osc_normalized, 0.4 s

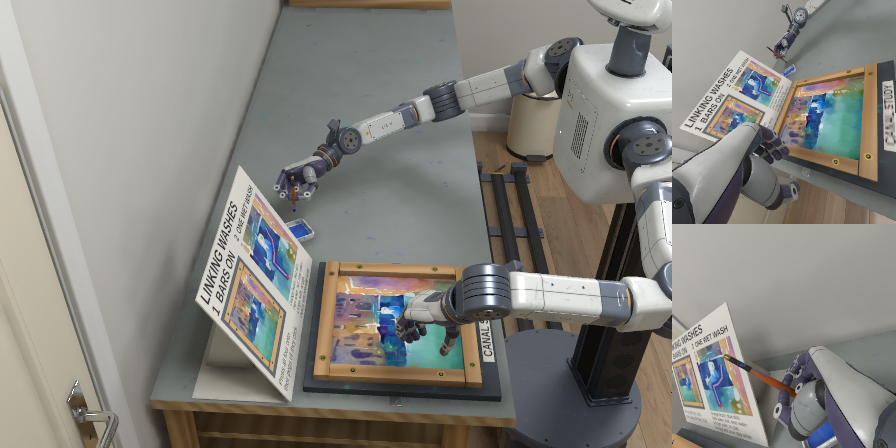R 753 -73 932, 18 90 -39, 98 -20 0, 0, tips 17 37 105, 19 56 107, 6 45 63, -10 42 56, -22 42 51. L 537 461 1003, 0 0 -100, -57 82 0, 40, tips 15 -19 124, 21 -74 125, 4 -74 125, -12 -75 122, -27 -77 109. Base. Camera 788 1311 1934, -8 -79 -61, -99 10 -1

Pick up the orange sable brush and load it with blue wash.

[0.019, 0.067, -0.113, 0.110, -0.016, -0.026, 1.00, 0.000, 0.000, 0.000, 0.000, 0.000, 0.000, 0.000, 0.000, 0.000, 0.000, 0.000, 0.000, 0.000, 0.000, 0.000, 0.000, 0.000, 0.000, 0.000, 0.000, 0.000, 0.15, 0.000, 0.000, 0.000, 0.000, 0.000, 0.000, 0.000, 0.000, 0.000, 0.000, 0.000, 0.000, 0.000, 0.000, 0.000, 0.000, 0.000, 0.000]
